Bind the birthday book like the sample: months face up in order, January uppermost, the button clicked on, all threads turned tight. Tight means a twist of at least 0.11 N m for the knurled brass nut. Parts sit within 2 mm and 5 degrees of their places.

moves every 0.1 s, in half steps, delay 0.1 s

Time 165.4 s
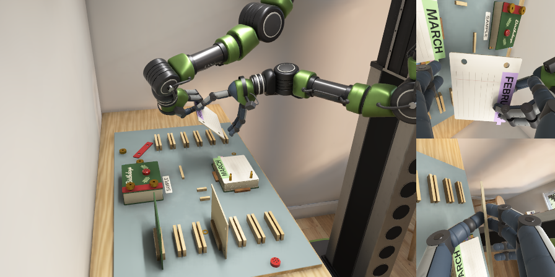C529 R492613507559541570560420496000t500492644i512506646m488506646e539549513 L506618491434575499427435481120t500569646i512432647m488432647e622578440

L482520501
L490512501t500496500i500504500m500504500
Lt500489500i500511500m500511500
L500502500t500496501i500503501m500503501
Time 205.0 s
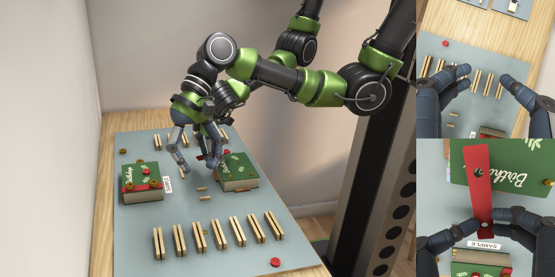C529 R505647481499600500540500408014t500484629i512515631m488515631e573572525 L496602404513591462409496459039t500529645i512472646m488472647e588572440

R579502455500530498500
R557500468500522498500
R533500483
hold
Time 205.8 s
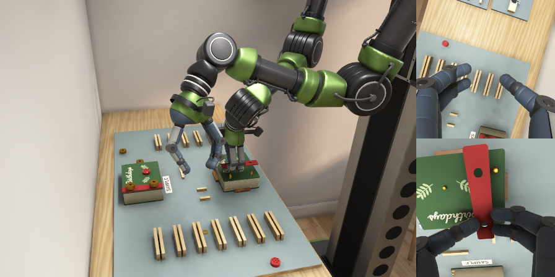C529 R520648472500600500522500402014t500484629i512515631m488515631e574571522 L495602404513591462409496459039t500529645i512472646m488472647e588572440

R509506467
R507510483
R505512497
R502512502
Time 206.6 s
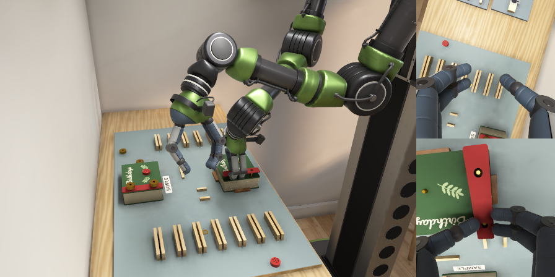C529 R520652468500600500522500403014t500484629i512515631m488515631e572569517 L496602404513591462409496459039t500529645i512472646m488472647e588572440

R502514502
R502514502t500504498i500496498m500496498
R502510502t500502499i500499499m500499499
R502506502t500499500i500501500m500501500
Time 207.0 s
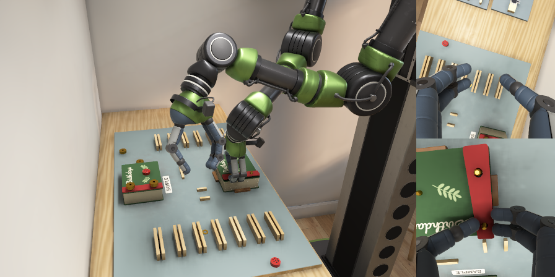C529 R520654468500600500522500402014t500484629i512515631m488515631e572569517 L496602403513591462409496459039t500529645i512472646m488472647e588572440

Rt500498500i500502500m500502500
Rt500496500i500504500m500504500
Rt500493500i500507500m500508500
hold
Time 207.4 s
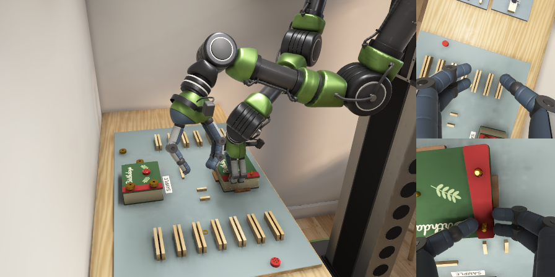C529 R520655468500600500522500403021t500480629i512519631m488519631e572568516 L496602404513591462409496459039t500529645i512472646m488472647e588572440

Rt500496501m500504500
R502496502i500502500
R502474502
R503450507500498500500
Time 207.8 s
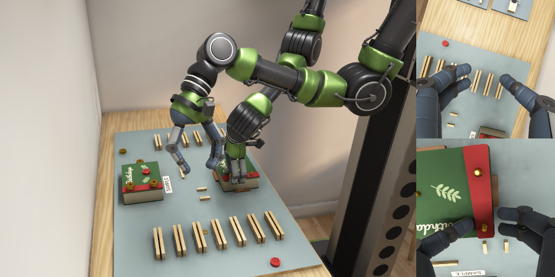C529 R520654468500600500522500403029t500476630i512523631m488523631e572569517 L496602404513591462409496459039t500529645i512472646m488472647e588572440

R504444529500486500500
R506454553500472500500t500504500i500496500m500496500
R507478574500462500500t500505500i500495500m500495500
R508494580500458500500t500505500i500495500m500495500
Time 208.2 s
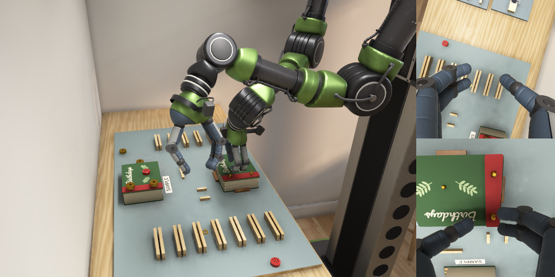C529 R521646475500600500535500406024t500479630i512520631m488520631e578573527 L496602403513591462409496459039t500529645i512472646m488472647e588572440

R506506584500458502500t500502499i500498499m500498499
R506508584500456502500t500502500i500498500m500498500
R506510582502456502500t500501500i500499500m500499500
R508508582502456500500
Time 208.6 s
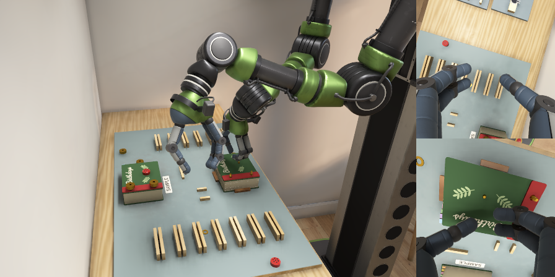C529 R522647489500600500559500419019t500482629i512517630m488517630e588577541 L496602404513591462409496459039t500529645i512472646m488472647e588572440

R508508582500456500500
R508508582500456500500
R508510582500456502500
R506510582500458502500
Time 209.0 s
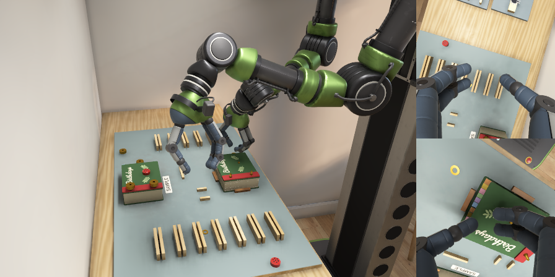C529 R523648504500600500578500438018t500482629i512517630m488517631e598578552 L496602404513591462409496459039t500529645i512472646m488472647e588572440

R507508578500460502500
R506506570500462502500
R506506555500470502500
R504504541502478502500
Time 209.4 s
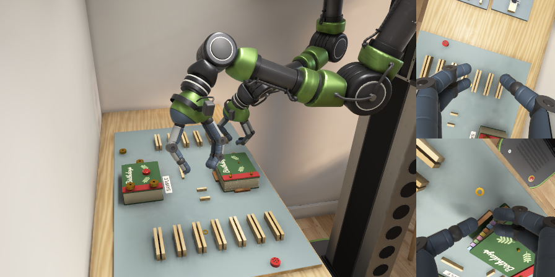C529 R525650516500600500591500458018t500482629i512517630m488517631e609576560 L496602404513591462409496459039t500529645i512472646m488472647e588572440

R503502523
hold
hold
R502498500500500500500
hold
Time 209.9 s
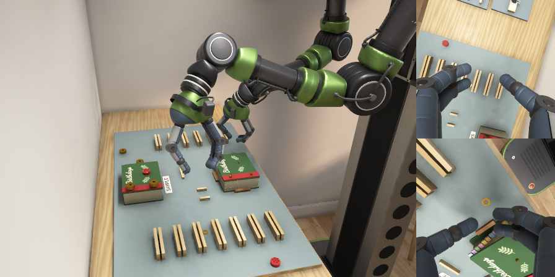C529 R525650519499600500593501462018t500482629i512517630m488517631e611576561 L495602404513591462409496459039t500529645i512472646m488472647e588572440

hold
R502510502
R504522503500500502500
R504538503501500504500
R504546503
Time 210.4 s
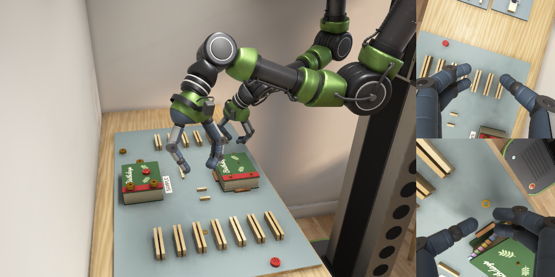C529 R525654520499600501593502462018t500482629i512517630m488517631e611576560 L496602404513591462409496459039t500529645i512472646m488472647e588572440

R502550502501500504500
R502548502
R502540502
R504530501
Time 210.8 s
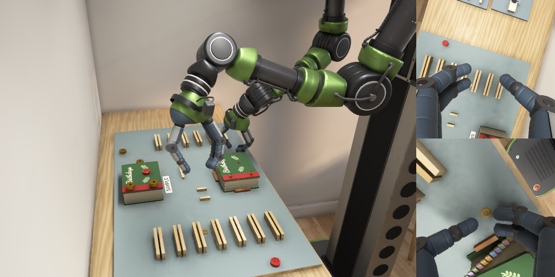C529 R525662520497600501593503462018t500482629i512517630m488517631e609576559 L495602404513591462409496459039t500529645i512472646m488472647e588572440

R502520500
R502514500
hold
hold
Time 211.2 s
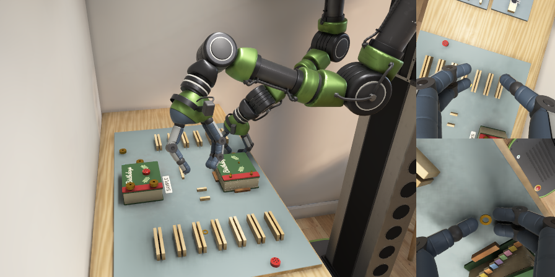C529 R525665520497600501593503462018t500482629i512517630m488517631e608577559 L496602404513591462409496459039t500529645i512472646m488472647e588572440

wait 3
Rt500505500i500495500m500495500
hold
Ri500495500m500495500
Rt500504500i500495500m500495500
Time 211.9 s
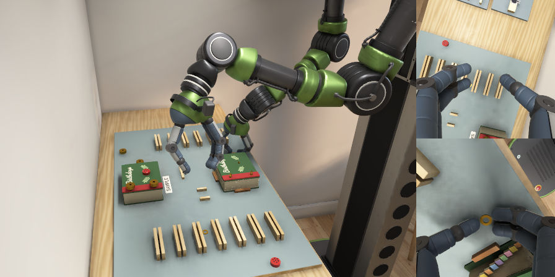C529 R525665520497600501593504462010t500486629i512513631m488513631e608577559 L495602404513591462409496459039t500529645i512472646m488472647e588572440

Rt500504500i500495500m500495500
R502502500t500504501i500495500m500495500
Rt500504501i500495500m500495500
R502500500t500500501i500499500m500499500
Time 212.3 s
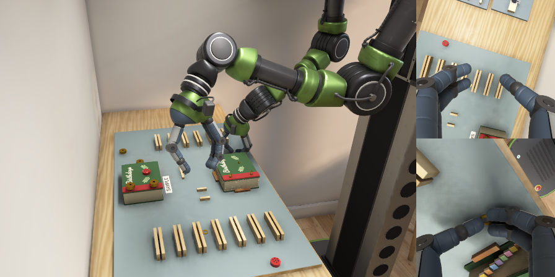C529 R525665520497600501593504462002t500490629i512509631m488509631e608577559 L496602404513591462409496459039t500529645i512472646m488472647e588572440

Rt500501499i500498499m500499499
Rt500502498i500497498m500498498
hold
Rt500504498i500496498m500497498
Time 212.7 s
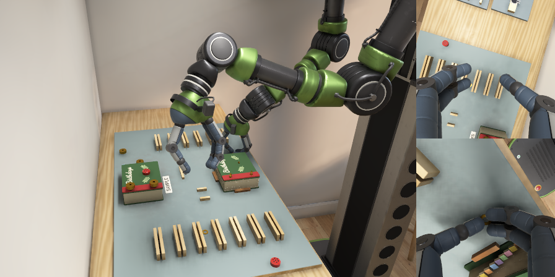C529 R525665520497600501593503462001t500490629i512509631m488508631e608577559 L495602404513591462409496459039t500529645i512472646m488472647e588572440

hold
hold
R502474500
R502448498
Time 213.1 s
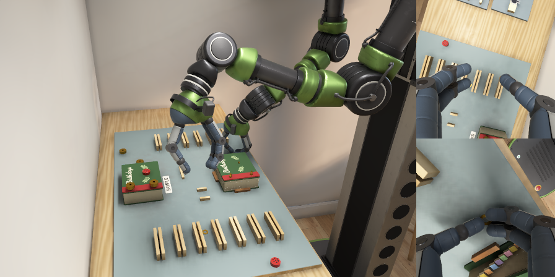C529 R525665520497600501593503462001t500490629i512508631m488508630e608576559 L496602404513591462409496459039t500529645i512472646m488472647e588572440

R504418484500504500500
R509410465500508500500
R514428431498516498500
R519458402498524498500
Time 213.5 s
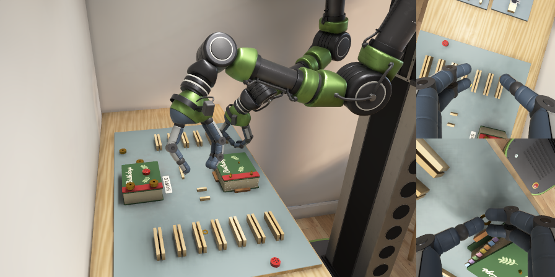C529 R526652516497600501591504459001t500490629i512508631m488508630e608576561 L496602404513591461409496459039t500529645i512472646m488472647e588572440

R520480382498530498500
R521488376498530498500
R523488376499530496500
R524488378499530496500
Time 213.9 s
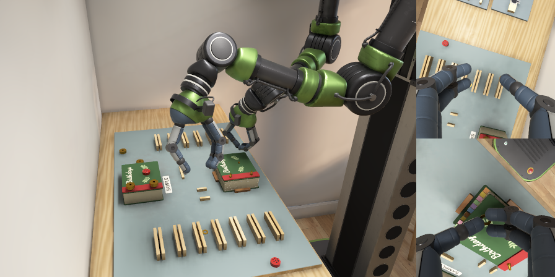C529 R528648496498600501583502444001t500490629i512508631m488508630e596578551 L495602404513591461409496459039t500529645i512472646m488472647e588572440

R523488384499530496500
R520490394498528498500
R517492416498522498500
R511494439498514498500
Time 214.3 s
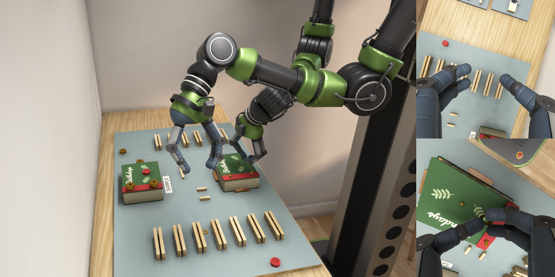C529 R532646475499600500572501430001t500490629i512508631m488508630e587576535 L496602404513591461409496459039t500529645i512472646m488472647e588572440

R507496469498508498500
hold
hold
hold
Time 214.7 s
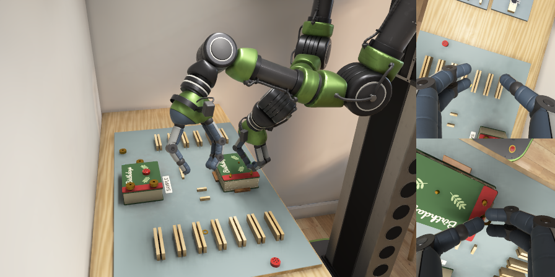C529 R533646469500600500568500427001t500490629i512508631m488508630e586576532 L495602403513591462409496459039t500529645i512472646m488472647e588572440

hold
R509508509
R516516516502500502500
R516522516
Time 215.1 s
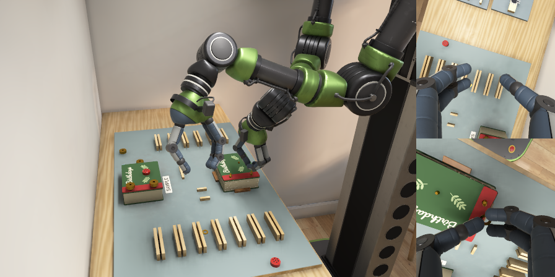C529 R533646470500600500568499427001t500490629i512508631m488508630e586576533 L496602404513591462409496459039t500529645i512472646m488472647e588572440

R509520509
R503518505
R502514502
R502512500
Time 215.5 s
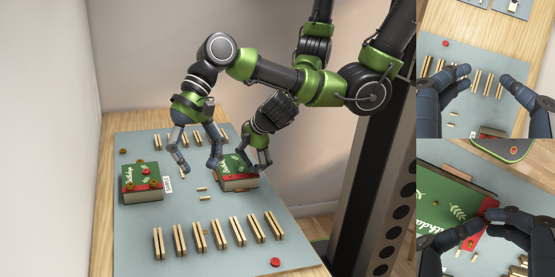C529 R535650472499600500568501427001t500490629i512508631m488508630e587576533 L496602404513591462409496459039t500529645i512472646m488472647e588572440

R502510500i500497498
R502508500t500501499i500499499m500500499
Rt500497499i500504499m500505500
Rt500494500i500507500m500508501
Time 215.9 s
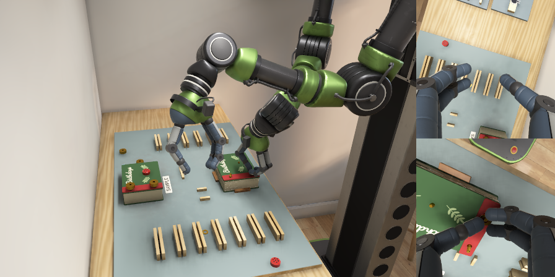C529 R535652472499600500568501427002t500490629i512508631m488508630e587576533 L495602404513591462409496459039t500529645i512472646m488472647e588572440

Rt500493501i500508500m500508501
hold
Rt500498500i500502500
hold
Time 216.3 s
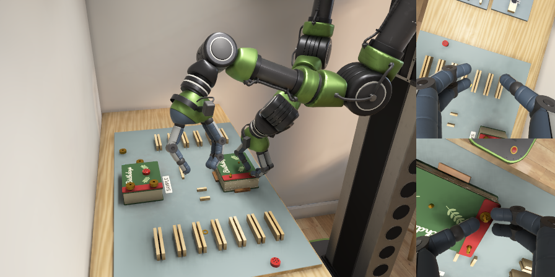C529 R535652472499600500568501427016t500483630i512516631m488516631e587576533 L496602404513591462409496459039t500529645i512472646m488472647e588572440

Lt500501500
Lt500507502i500493502m500493502
Lt500521504i500478504m500478504
Lt500536502i500468502m500468502
Lt500537499i500462498m500462498
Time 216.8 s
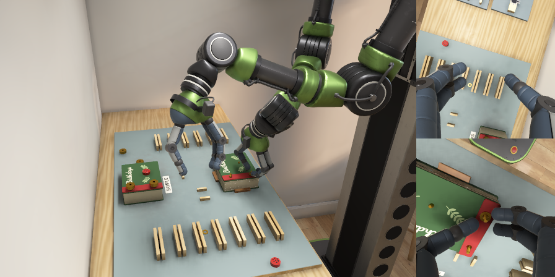C529 R535652472499600500568501427016t500483629i512516631m488516631e587576533 L496602404513591462409496459076t500547649i512454650m488454650e588572440

hold
Lt500514497i500484497m500484497
Lt500506498
hold
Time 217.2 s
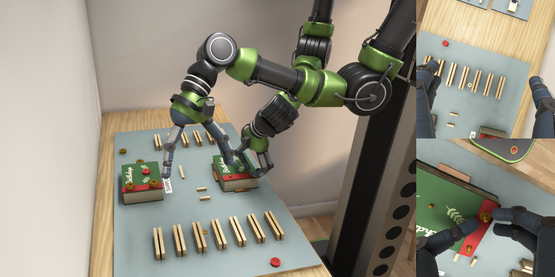C529 R535652472499600500568501427016t500483629i512516631m488516631e587576533 L496602404513591462409496459126t500574646i512427647m488427647e588572440

R500496502 L504500501t500497500i500504500m500503500
R497474504 L506504501500498500500t500488500i500511500m500511500
R491450509500498500500 L512510500502496502500i500511500m500511500
R470432524502494502500 L518516499504494503500t500490499i500510499m500510499
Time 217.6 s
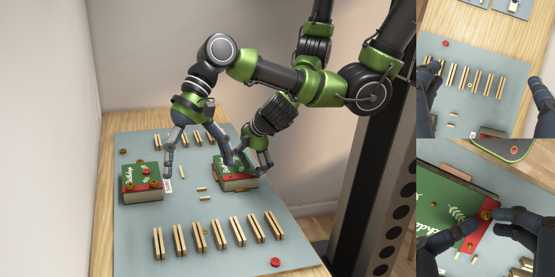C529 R534648472499600500568500427016t500483629i512516631m488516631e587576534 L496603403514592462409496458112t500565646i512436647m488436647e589572440

R447428541504490503500 L525520498503492505500t500490499i500510499m500510499
R427432554505488505500 L531526497505490505500t500489500i500511500m500511500
R418438561505488505500t500496500i500504500m500504500 L537534495507488505500t500488500i500512500m500512500
R414442564507486505500t500493500i500507500m500507500 L542540492509486507500t500488498i500512498m500512499
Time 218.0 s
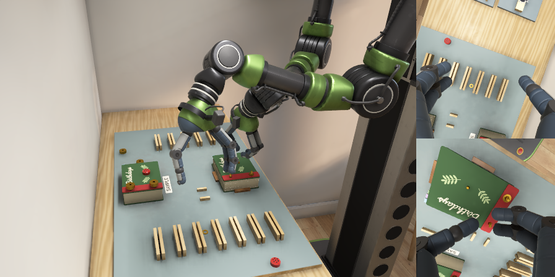C529 R523636480498600502573503432017t500482629i512516631m488517631e587577537 L501608403513593466412495453087t500553646i512448647m488448647e594574439

R414442564507486505500 L548548491509484507500t500488494i500512494m500511495
R414442562507486507500 L554552490511482508500t500487489i500512489m500512490
R414442562507486507500 L560558491511480508500t500487486i500513486m500513485
R414442562507486507500 L566564490513478510500t500488489i500511489m500511488
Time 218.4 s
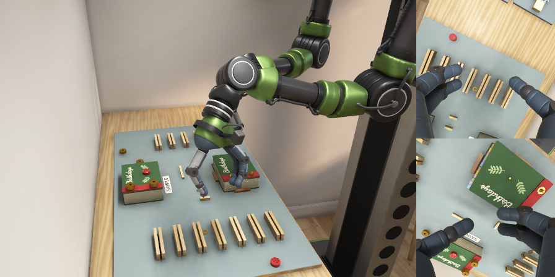C529 R507626492495600506579508439029t500476629i512523631m488523631e585577539 L510617401512596474418495444054t500536636i512465637m488465637e602576439

R414442564507486507500 L570570488514474512500t500489494i500510494m500510493
R414442564505486507500 L577576487516472513500t500501500i500498500m500499500
R414442562505486507500 L581582486516472513500t500495498i500504499m500504499
R414442562505486507500 L583584486516472513500t500498499i500502499
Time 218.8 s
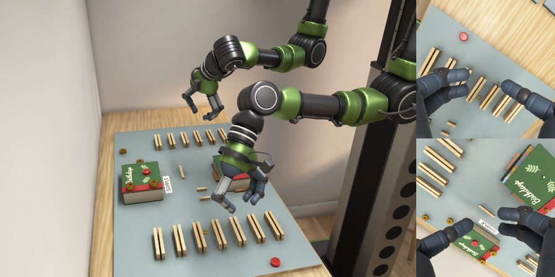C529 R492616503491599509583512446030t500476629i512523631m488523631e581576539 L522630398509598485428496431042t500530631i512471632m488471632e614578441

R414442562507486505500 L583584486516472513500t500493497i500505498m500505498
R414442564507486505500 L581580488516472513500t500497500i500503500m500503500
R414442564507486507500 L574574489514474512500t500498500i500502500m500502500
R418446561505486507500 L560558491511480510500t500495498i500504499m500504499
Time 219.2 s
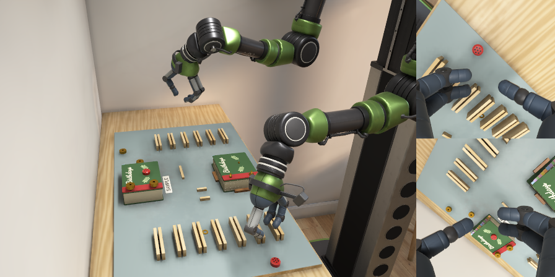C529 R476606514487598512587517454030t500476629i512523631m488523631e573574538 L536645396503600496441499419032t500524629i512475630m488475630e625578444

R427450556505488507500 L543540494507486507500t500499500i500501500m500501500
R441460544505490505500 L525522498t500496498i500503499m500503499
R459470532 Lt500502502i500500501m500500501
R477484517502496502500
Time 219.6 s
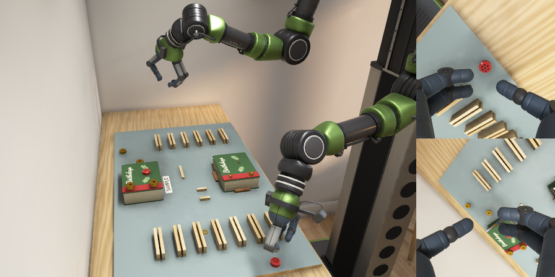C529 R465599523484598513590520460030t500476629i512523631m488523631e567573539 L541651395500600500446500416026t500521628i512478630m488478630e628577446

Lt500503502
R500496502
hold
hold
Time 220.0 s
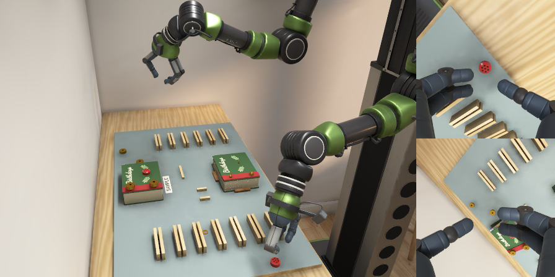C529 R463598524483598513590521461030t500476629i512523631m488523631e566572539 L541651395500600500446500416030t500524630i512477631m488477631e628577446

L500508500
L498520502500498500500
L498536502
L498544502
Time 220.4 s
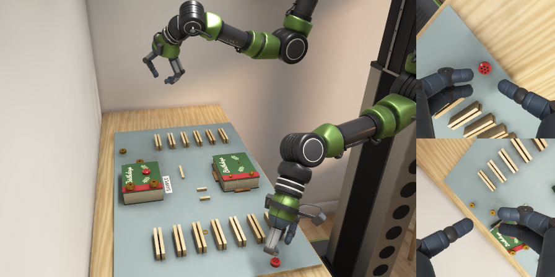C529 R463598524483598513590521461030t500476629i512523631m488523631e566572539 L541654395500600500447500415030t500524630i512477631m488477631e627578445

L498550502502500500500
L498548502
L500540502
L502530500
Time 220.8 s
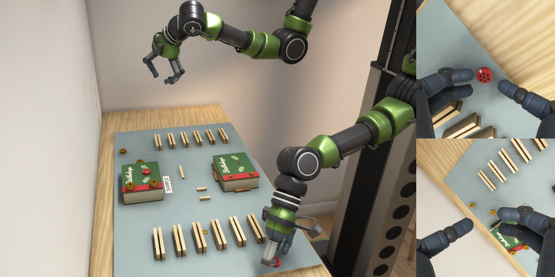C529 R463598524483598514590521461030t500476629i512523631m488523631e566572539 L540662395500600501447501415030t500524630i512477631m488477631e624578444

L502520500
L502512500
hold
hold
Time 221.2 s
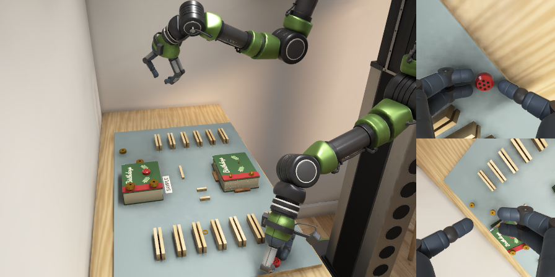C529 R463598524483598513590521461030t500476629i512523631m488523631e566572539 L540665395500600500447500415030t500524629i512477631m488477631e623578444

hold
Lt500495500i500505500m500505500
hold
Lt500495500i500505500m500505500
Lt500495500i500505500m500505500
Lt500495500i500505500m500505500
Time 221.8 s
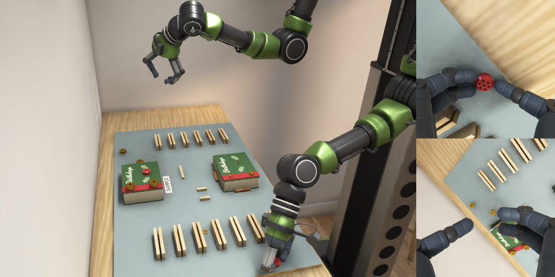C529 R463598524483598513590521461030t500476629i512523631m488523631e566572539 L540665395500600500447500415018t500518629i512483631m488483631e623578444

Lt500495500i500505500m500505500
Lt500499499i500501499m500501499
L502502500t500497498i500502498m500502498
Lt500495496i500504497m500504497
L502500500t500494497
hold
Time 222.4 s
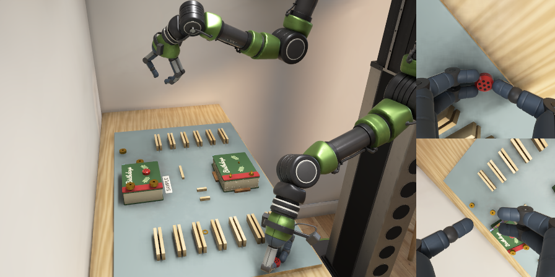C529 R463598524483598513590521461030t500476629i512523631m488523631e566572539 L541665395500600501447501415015t500516628i512484630m488484630e623578444

Lm500505498
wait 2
L502474502
L499448508
L493434535
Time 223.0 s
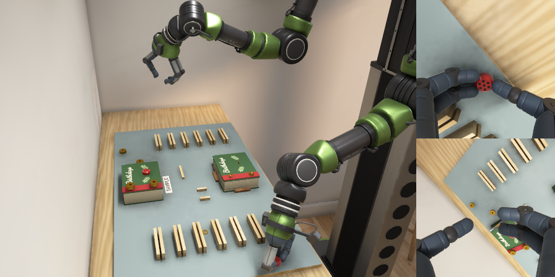C529 R463598524483598514590521461030t500476629i512523631m488523631e566572539 L540662395500600501447500415015t500516628i512484630m488484630e625578444

L488438567
L484456597
L480472610
L478484618500498500500
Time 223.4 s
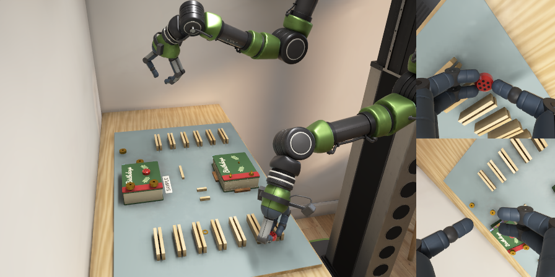C529 R463598524483598514590521461030t500476629i512523631m488523631e566572539 L538653410500600500447500415015t500516628i512484630m488484630e629577444

L476486620
L476488620
L476488622
L476488622
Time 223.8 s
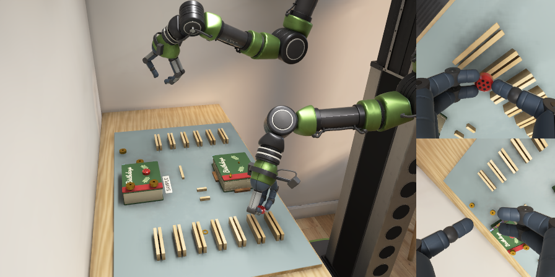C529 R463598524483598514590521461030t500476629i512523631m488523631e566572539 L534651431500600500448500415014t500516628i512484630m488484631e628577442

L478488622
L476488622
L478488622500500500500
L476486620
